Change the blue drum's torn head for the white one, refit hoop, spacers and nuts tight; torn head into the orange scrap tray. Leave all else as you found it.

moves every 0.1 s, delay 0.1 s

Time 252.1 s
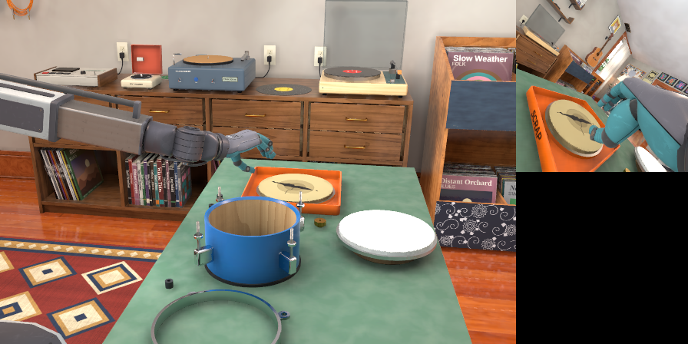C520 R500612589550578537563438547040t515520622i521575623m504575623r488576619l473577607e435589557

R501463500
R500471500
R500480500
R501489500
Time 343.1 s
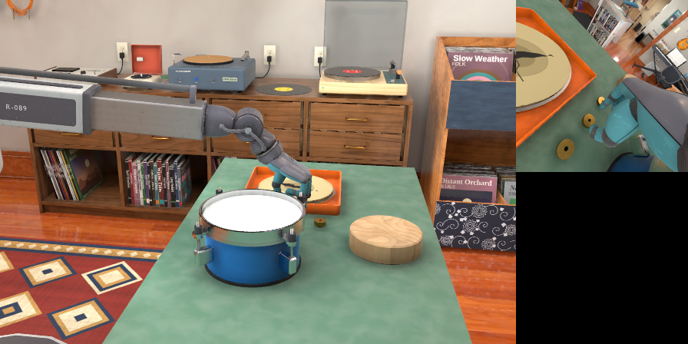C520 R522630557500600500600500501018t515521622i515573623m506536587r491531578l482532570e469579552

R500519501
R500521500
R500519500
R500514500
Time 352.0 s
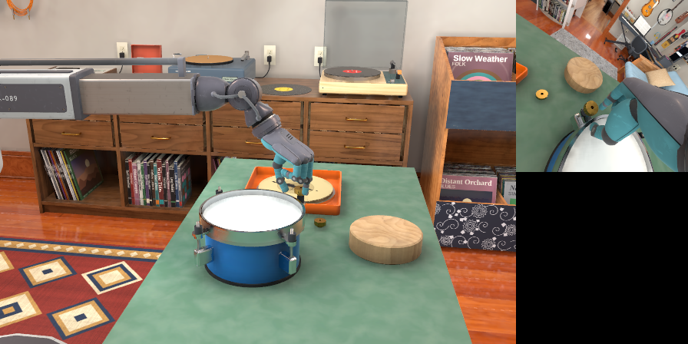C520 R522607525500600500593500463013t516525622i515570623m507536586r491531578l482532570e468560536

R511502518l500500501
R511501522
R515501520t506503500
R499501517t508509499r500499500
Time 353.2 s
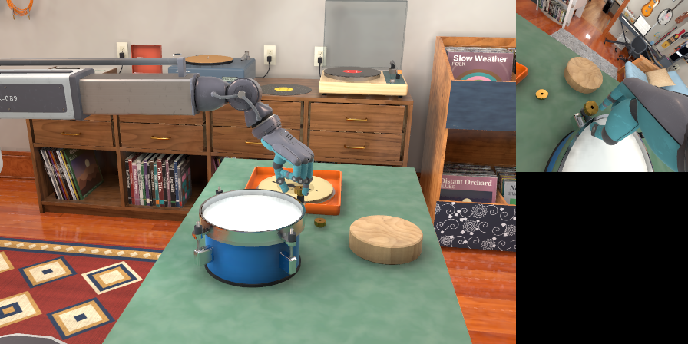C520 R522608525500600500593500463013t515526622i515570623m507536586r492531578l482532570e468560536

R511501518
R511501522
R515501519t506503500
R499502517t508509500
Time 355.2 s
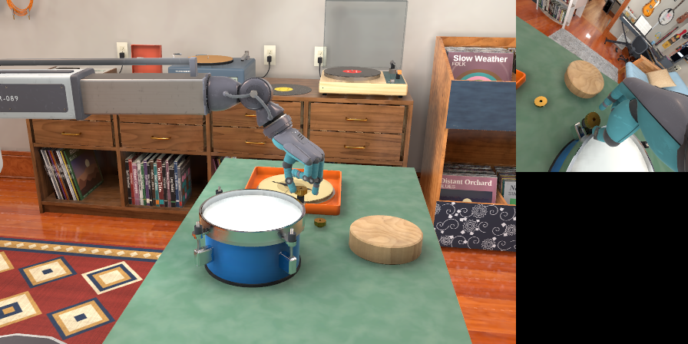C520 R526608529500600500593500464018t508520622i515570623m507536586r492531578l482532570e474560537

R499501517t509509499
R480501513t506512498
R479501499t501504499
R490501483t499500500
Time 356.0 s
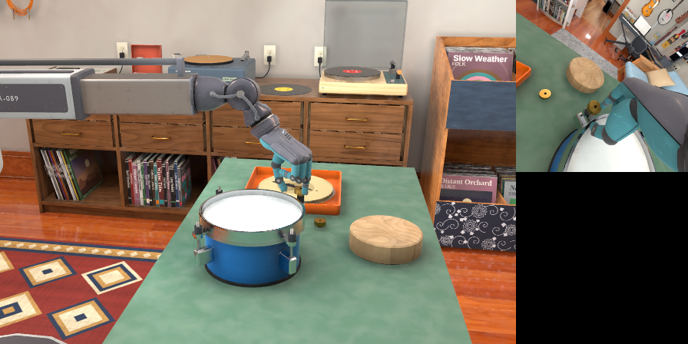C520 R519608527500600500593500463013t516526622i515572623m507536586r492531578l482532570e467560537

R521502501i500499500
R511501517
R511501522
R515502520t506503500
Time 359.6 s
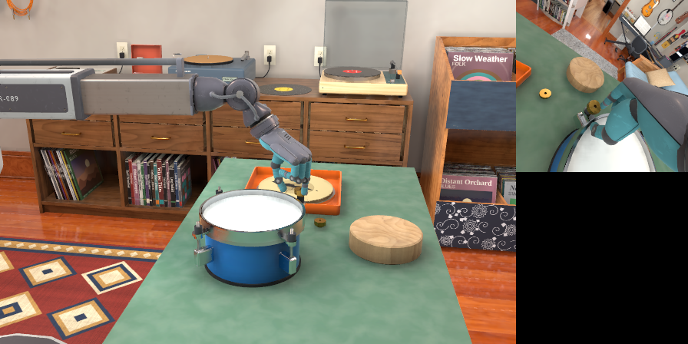C520 R518608527500600500593500463013t515526622i515572623m507536586r492531578l482532570e467560537

R500501500i500499500
hold
R503501499
R515501493
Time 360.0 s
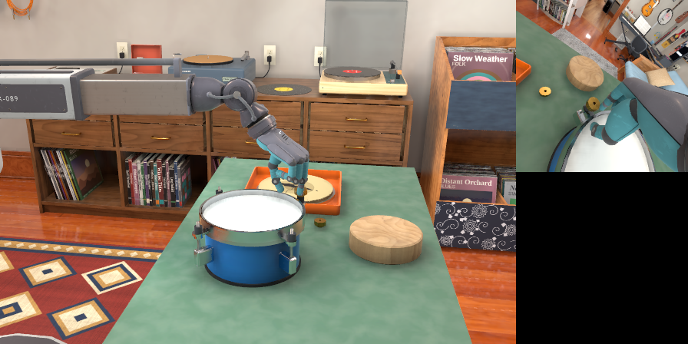C520 R518608527500600500593500463013t515525622i515570623m507536586r492531578l482532570e465560537

R526502490
R521502502
R511501518
R511501522
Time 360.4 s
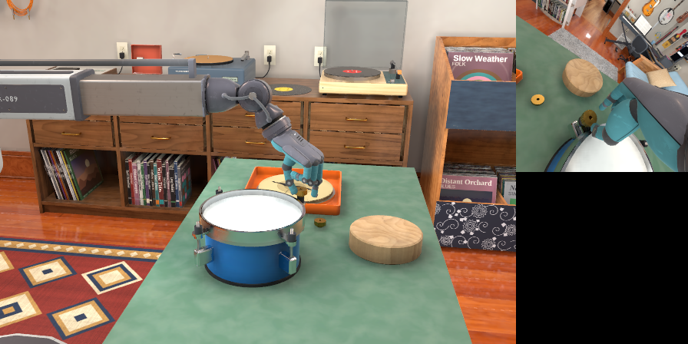C520 R525608526500600500593500463014t511524622i515570623m507536586r492531578l482532570e473560535

R515501520t506503500
R499502517t508509499
R480501513t505511499
R479501499t501504499
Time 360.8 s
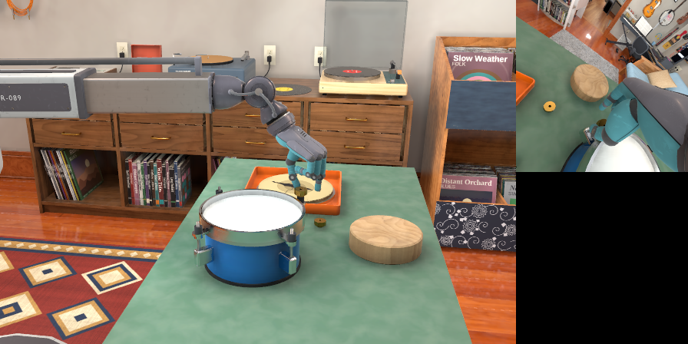C520 R526608534500600499593500463014t516524622i515570623m507536586r492531578l482532570e476560542

R490501483t499500500
R490502478
R486501481
R501501483
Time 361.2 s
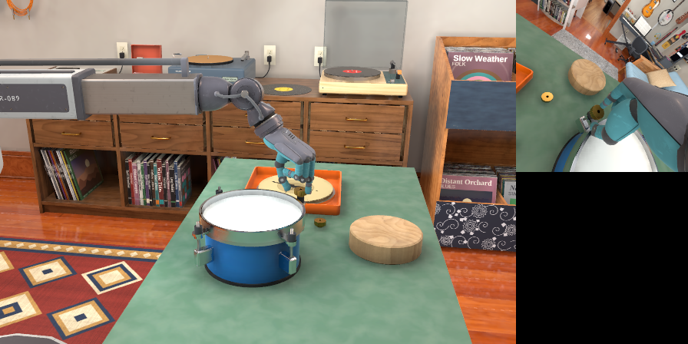C520 R520608529500600500593500464014t515526622i515574623m507536586r492531578l482532570e469560539

R520501487i500496499
R521502502i500499500
R511501518
R511501522
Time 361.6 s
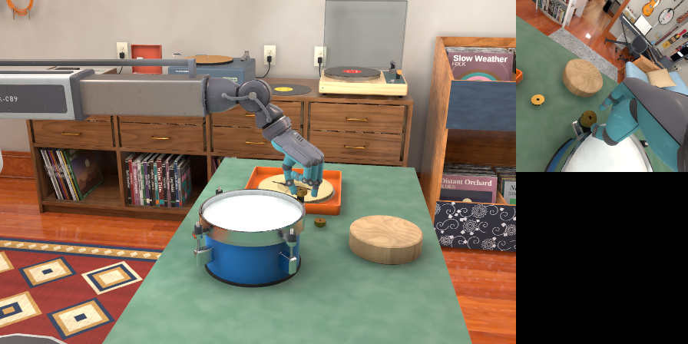C520 R526608526500600500593500463014t511524622i515569623m507536586r492531578l482532570e473560535

R514502520t507503500
R499502517t508509499
R481502513t505511499
R480501498t501504500
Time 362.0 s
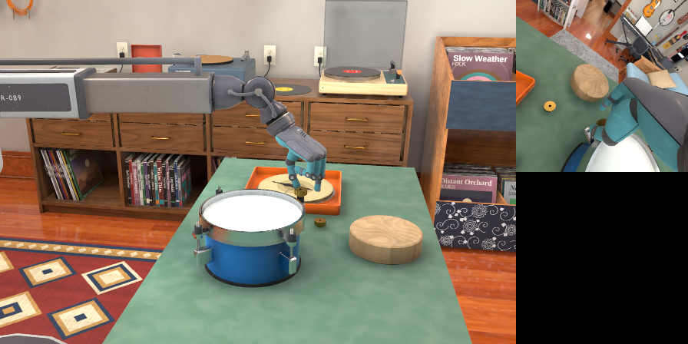C520 R526608534500600499593500463014t516524622i515570623m507536586r492531578l482532570e475560542

R489501483t499500500
R489501479
R486501482
R501501483t499499500
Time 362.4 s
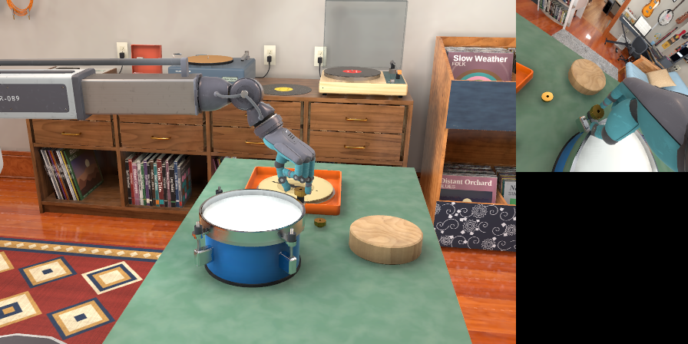C520 R520608529500600500593500464014t516526622i515574623m507536586r492531578l482532570e469561539

R520501485i500495499
R521502490i500499500
hold
hold
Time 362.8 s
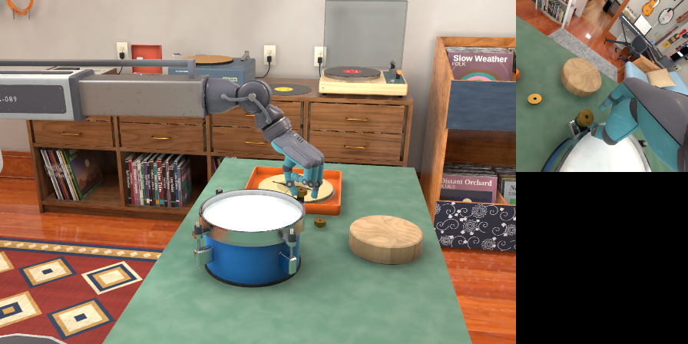C520 R526608524500600500593500463012t515525622i515569623m507536586r492531578l482532570e473560534

hold
R501501512
R503501522
R510501523
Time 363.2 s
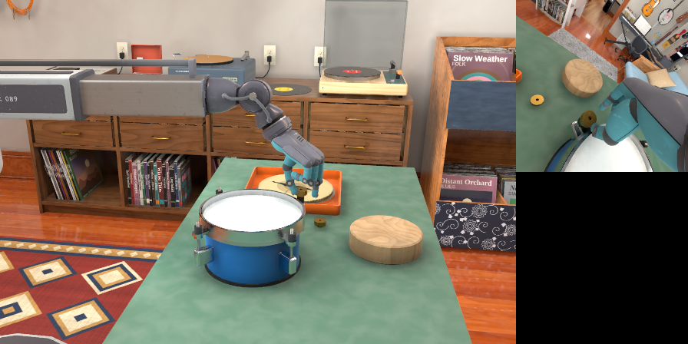C520 R526608526500600499593500463014t510524622i515570623m507536586r492531578l482532570e473561535

R515501520t507502500
R500502517t509508500
R481502513t508512499
R480501498t502504499
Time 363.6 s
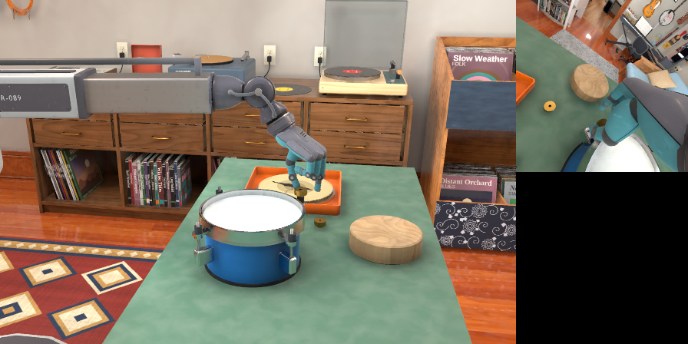C520 R526608534500600499593500463014t516524622i515570623m507536586r492531578l482532570e475561542

R490501482t499500500
R490501479
R485501481
R501501484
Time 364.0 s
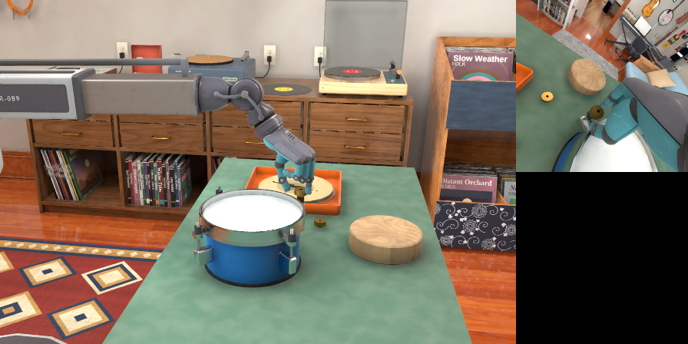C520 R520608529500600500593500464015t516526622i515574623m507536586r492531578l482532570e469561539

R521501487i500496500
R521502501i500499500
R509502516
R499503517
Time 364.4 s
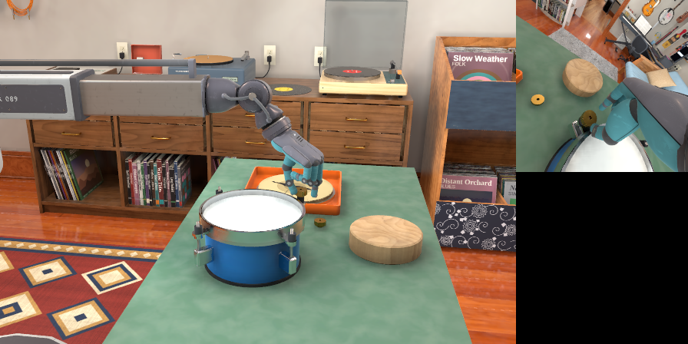C520 R525608526500600500593500463015t512523622i515569623m507536586r492531578l482532570e473561535

R496505509500497499500
R496505502500482500500t504505499
R498503500501465500500t502503499
R500501500501457500500t500501500
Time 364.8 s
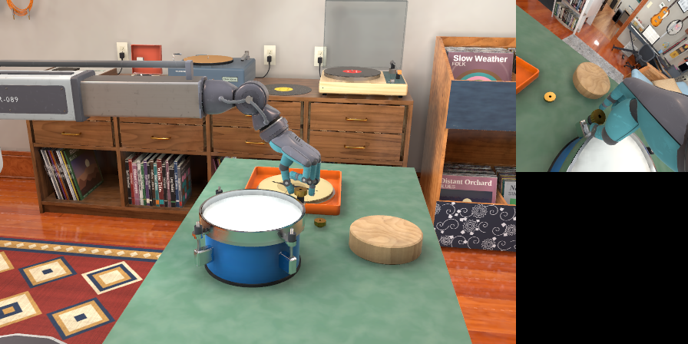C520 R524610530500600499598500481013t515525622i515569623m507536586r492531578l482532570e471562536

R500500500501455499500
R500500500501455499500
R500501500501454500500
R501501500501454500500t498499500
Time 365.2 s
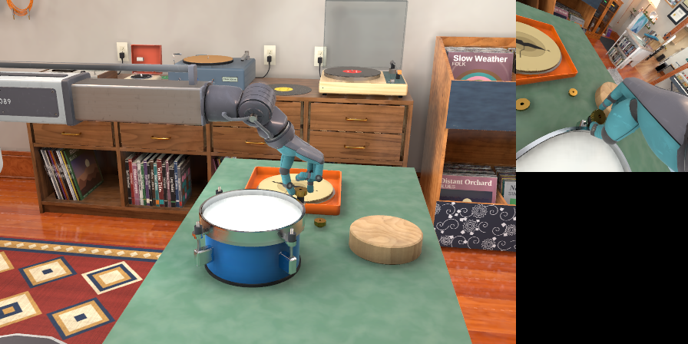C520 R524609530500600499590500544012t517526622i515569623m507536586r492531578l482532570e475562522

R501501499501458500500t497498500
R500502500501473500500
R500502500501489500500
hold
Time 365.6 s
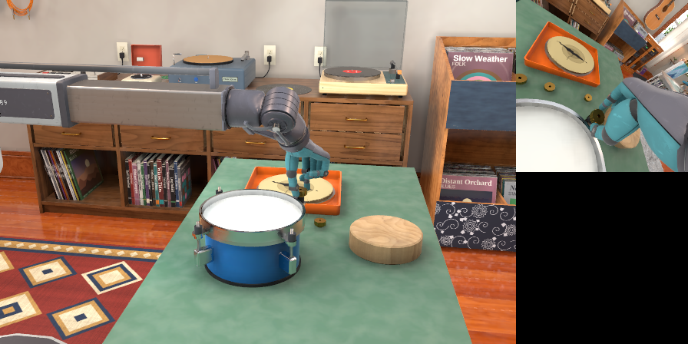C520 R524609530501600500559500581013t515524622i515569623m507536586r492531578l482532570e486562512

Rt499502500i500496500
Rt500505500i501493499
hold
Rt500505500i500498500
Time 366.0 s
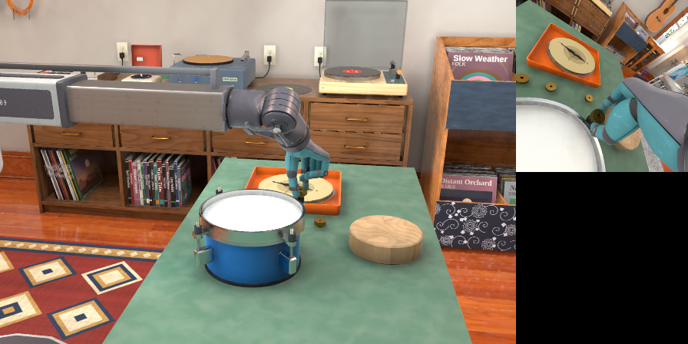C520 R524609530500600500558500581010t515526622i515566623m507536586r492531578l482532570e486562511

Rt501507498i501495499r500500499
Rt502519493i503482495m500499497r500499496l501500497
Rt504530487i505470490m500498496l502499496
Rt504531486i505468488m500498496r500499496
Rm500498496r500499496l502500496
Rm500498496r500499496l502500496
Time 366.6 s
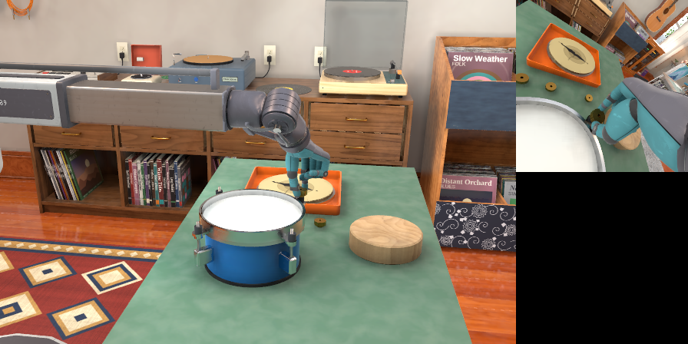C520 R524610530500600500558500582006t514528622i517564622m507534583r492530575l483531567e486562511

Rm500499496r500499496
Rt505530486m500499496r500499496l501499496
Rm500499496r500499496l500499496
R500501501500503500500m500499496r500499496
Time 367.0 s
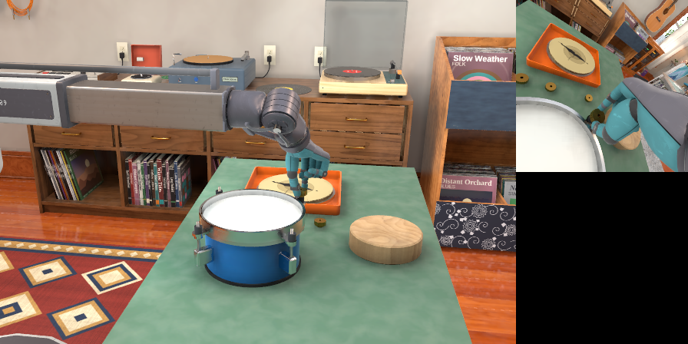C520 R524610530501600500558500581005t514529622i517564623m507533578r492529571l484530561e486562511

R500501500500519501500t506530486m500499496r500499496l500500498
R500502500499537501500m500499496r500500496l500501498
R500502500499544500500
R500501500499543500500m500500497r500500497
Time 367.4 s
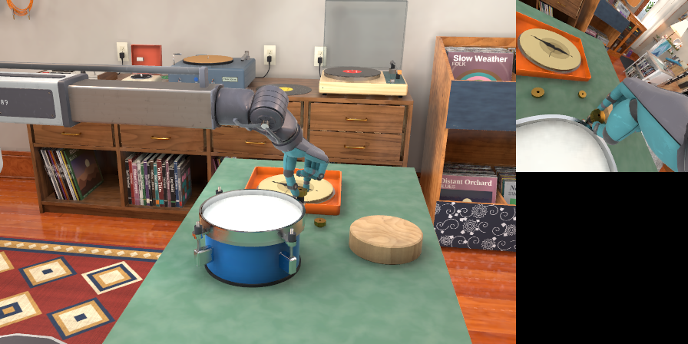C520 R524610530499600500583500556004t512529621i518564623m507531573r492528567l483530558e481562515

R501501500500540500500
R501501499500538500500t511531486m500501498r500500497l501500500
R500501499500537500500
R500501502500536500500
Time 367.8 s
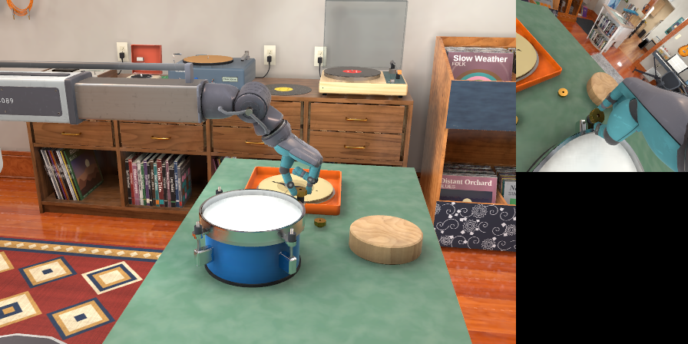C520 R524610529500600501600500502003t510530621i518562622m507532570r492528565l483531557e472562527

R500501502500536500500t514530486
R500501501499536500500t517530486
R500501501499536500500
R500501501500534501500t520530486
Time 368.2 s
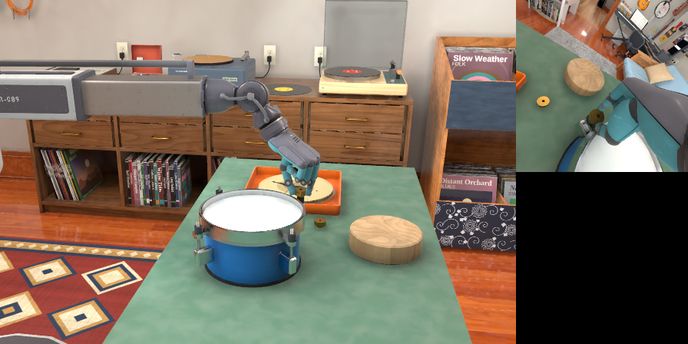C520 R524610529501600502588500452002t506530620i518562622m507532570r492528564l483531556e472562538

R501501501500527501500
R500501500499518500500
R500501500500498500500t520531485i503472489
hold
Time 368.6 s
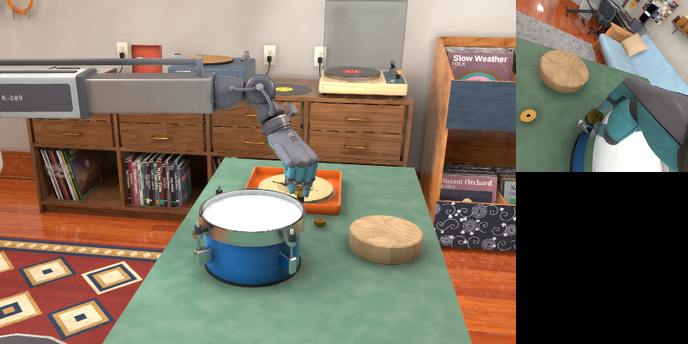C520 R523610528501600502568500427002t510530621i518560622m507532570r492528564l483531556e476562546

R503501503i504475490
Ri504477491
hold
hold
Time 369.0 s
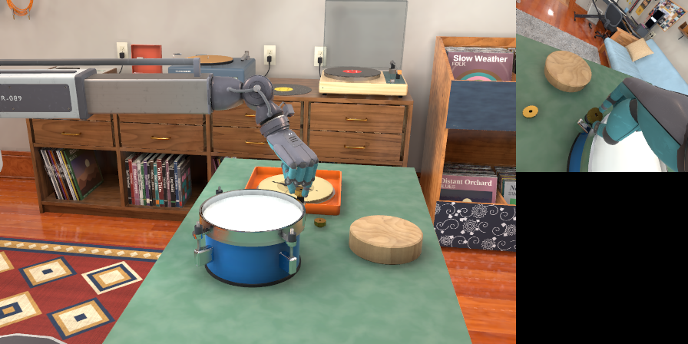C520 R523610528501600502573501432002t513530621i517560622m507532570r492528564l483531556e475562544

R501502500500500500500i503475490
hold
hold
R503501502
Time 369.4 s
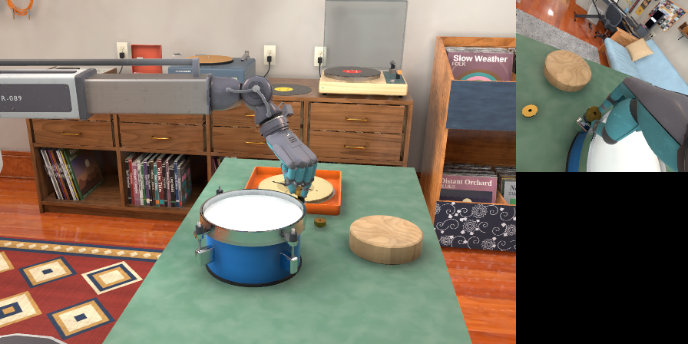C520 R523610528501600502573501432001t516530621i516560622m507532570r492528564l483531556e474562544

R501502500t512530486i504477491
hold
hold
Rt499528487i504475489
R503500502t496529486i504474487
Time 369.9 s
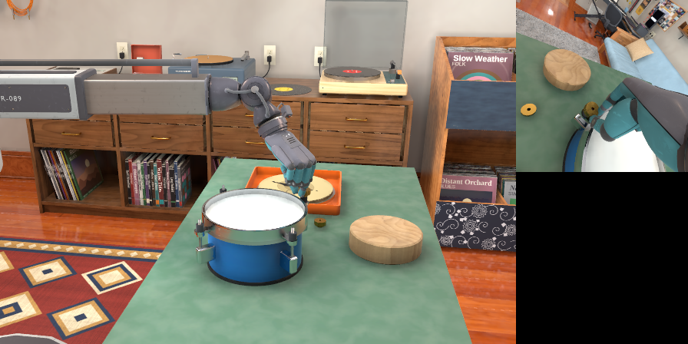C520 R522610527501600502573501432000t524536620i518554620m507532570r492528564l483531556e474562544

hold
Rt500527487i505476487
R503501502i505476486
Rt500523488i504479488r499501499l500500501
Rt498507495i501494497m500501506r499500503l500501504
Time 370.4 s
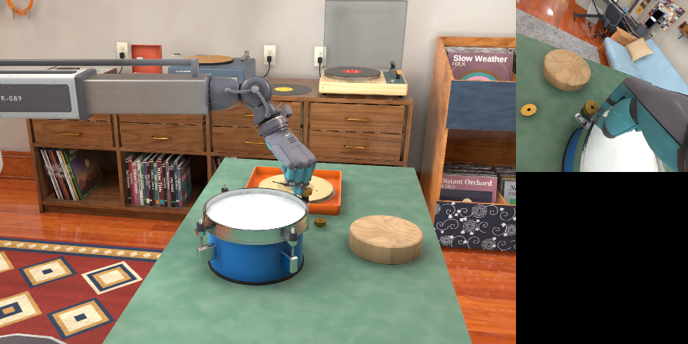C520 R522610527501600502573501432000t519542620i518551619m507532570r492528564l483531556e474562544

Rt496484501i498518503m500501511r499502509l500501511
Rt496472502i497530504m500502510l500500509
Ri498530503m500503509l500500506
Rm500501503r500501503
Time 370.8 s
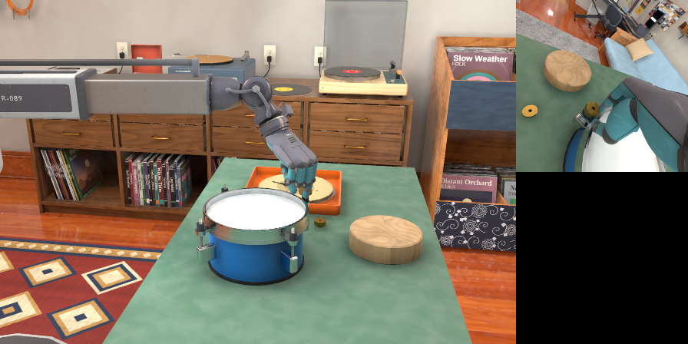C520 R523610528501600502573501432011t516526621i515571623m507534580r491530573l483531565e474562544

Rt500491501i500506500m500501503r500501503l500501502
Rt500496501i500501500m500501503r500501503l500501502
Rt500498501i500499500r500501503l500501502
Rm499501503l500501504
Rt499500500i500498500
hold
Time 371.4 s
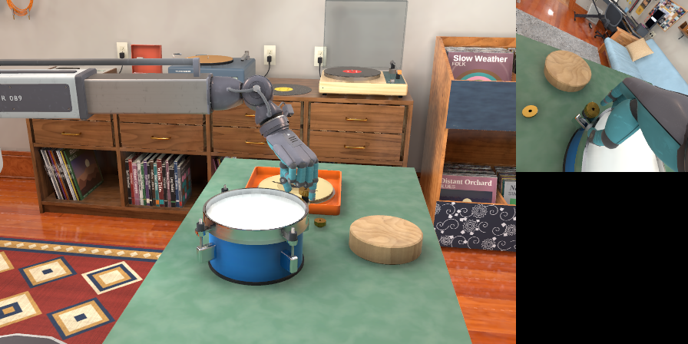C520 R523610528501600502573501432028t515516622i515581623m506536586r491532578l482532569e474561544

Rt499501500
hold
Rt499502500
hold
hold
Rt499502500
hold
Rt499503500
hold
hold
hold
hold
Rt500502500
hold
hold
Rt500503500
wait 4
Rt500502499
Rt500501499
hold
hold
hold
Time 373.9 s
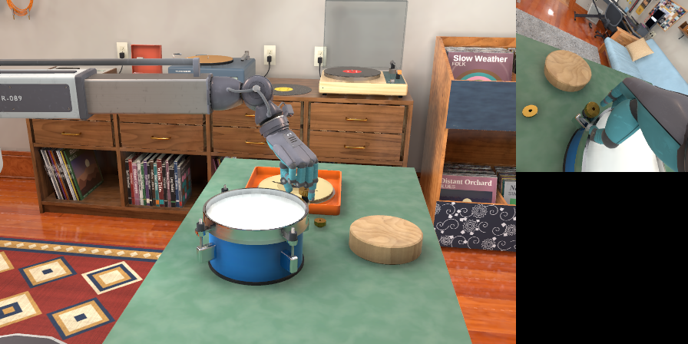C520 R523610528501600502573501432024t515519621i515580623m506536587r491532579l482532570e474562544

hold
Rt501500500
hold
hold
Rt501500501
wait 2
Rt501499500
hold
Rt500499500
hold
Rt500498500
hold
R501499501
R503493503
R504488504t500499501
R503486502t500500501
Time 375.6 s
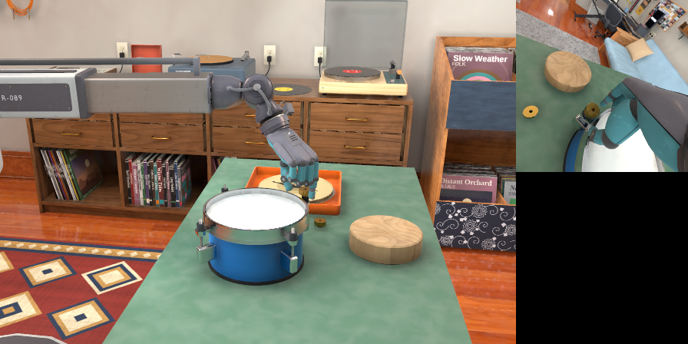C520 R523608528501600502573501432026t515517621i515580623m506536587r491532579l482532570e475560545

R501487501
R501487500
R501488500
hold
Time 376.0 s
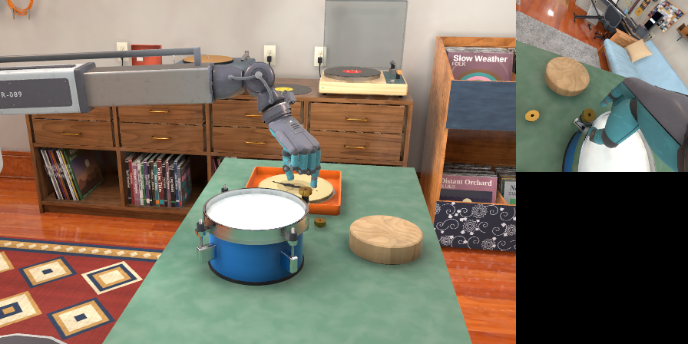C520 R524602529501600502573501432026t515517622i515580623m506536587r491532579l482532570e476555545

hold
hold
R500501500
hold
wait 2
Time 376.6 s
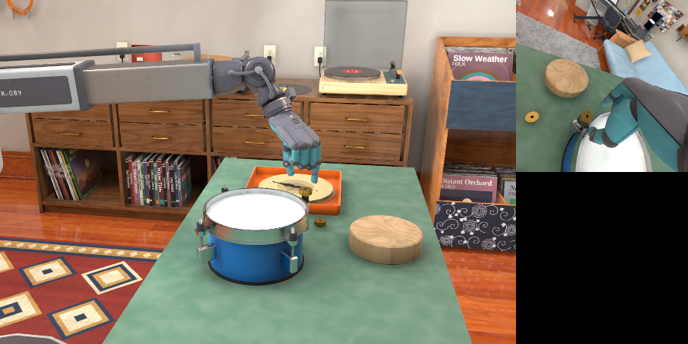C520 R524600529501600502573501432026t515517622i515580623m506536587r491532579l482532570e476553545

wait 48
R502497504500498500500i500503500
R505494509500495500500t500503500i499500500
R511500518500490500500
R516511526500485500500i500497500
R520523532500479499500t500499500i500499500
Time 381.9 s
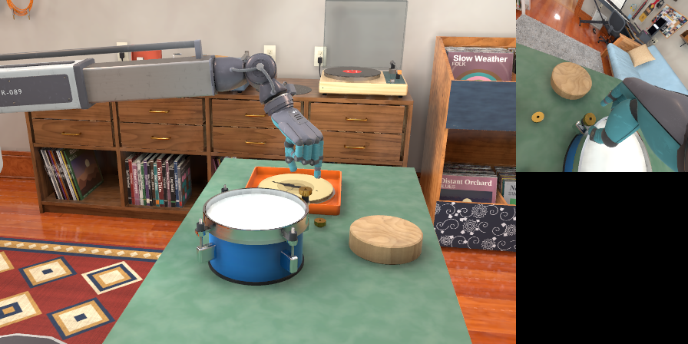C520 R526599533500600502578501438024t515519622i515581623m506536587r491532579l482532570e477552547

R521532534500475499500t501507498i501498500m500500499r500499498l500499500
R520538533499473499500t500500499i500505500m501500500r500500499l500500501
R517542529500473500500t500502500i500502500
R512542521500476500500i499501500m500500501
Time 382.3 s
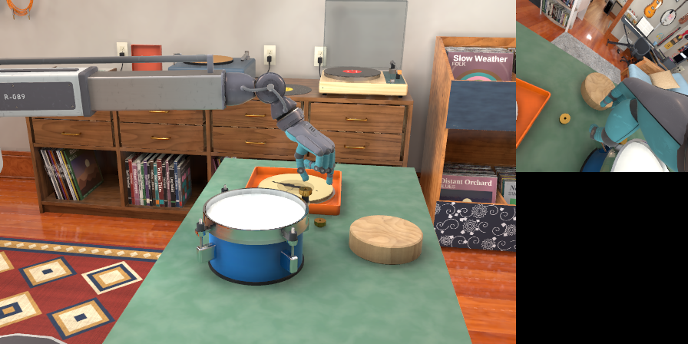C520 R535611547500600501595500468020t516523621i516579623m506536586r491531578l482532570e482563552

R508539513500481499500i500496500
R504532507500486499500i500497500
R502524503501491499500t501513497i501492500m500499498r500499497l500500499
R500513501501495500500t499500500i500505500m500501500r500499499l500500501
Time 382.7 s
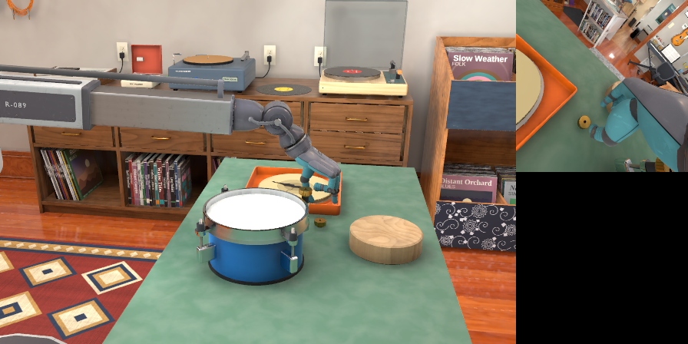C520 R539626553500600500600500496020t515522622i515578623m506536587r491532579l482532570e486576551

Rt500498500i500502500
R500502500500500500500i499500500m500501501
Ri500497500
Rt500501500i500503500
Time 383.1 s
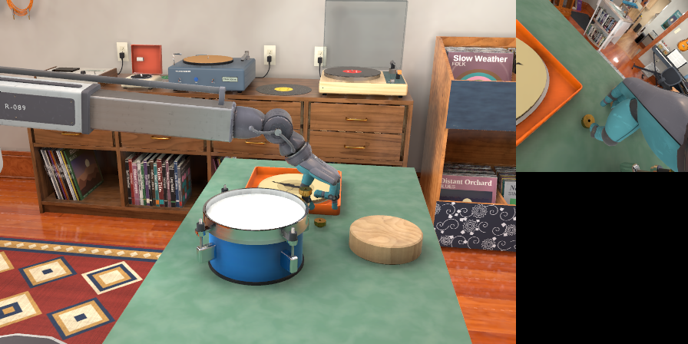C520 R539630554500600500600500501020t515523622i515579623m506537587r491531578l482532570e486579550

Rt501515496i501492499m500499497r500499497l501500498
R500504500t502526491i502480497m500498496r500499496l501499496
R499510500t502522492m500498496r500499496l502499496
R499516500t499488503i499510500m500500502r500501501l500501502
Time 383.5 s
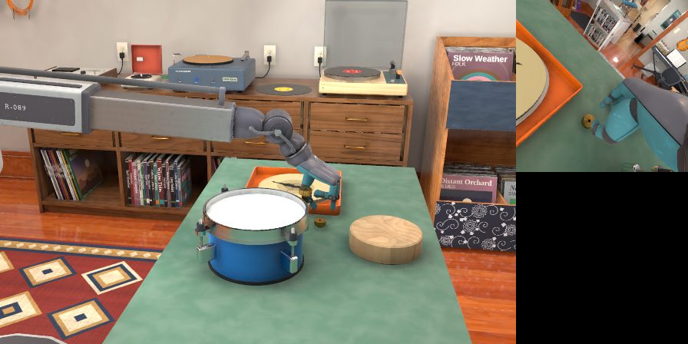C520 R539630554500600500600500501004t516534619i516571623m506536585r492531577l482532568e486579550

R500520500i498515502
R500520500t498481506i498510502
R500517500t499491502i499501500m500501501
R500512500
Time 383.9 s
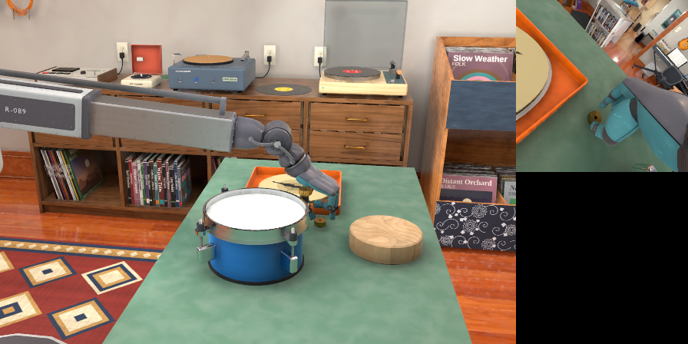C520 R539637554500600500600500501016t515525621i515576623m506536586r492532578l482532570e486586550

hold
hold
Rt500504500i500493500
Rt501507500i501489499
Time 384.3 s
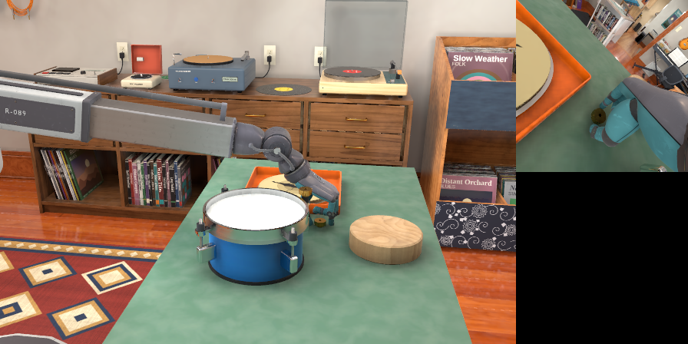C520 R539640554500600500600500501018t515522622i515574623m506536587r492532578l482532570e486588550

Rt500506500
Rt500505500i501494499
Rt500502499i499500500
Rt501508497i501495499m500499498r500499498l501500499
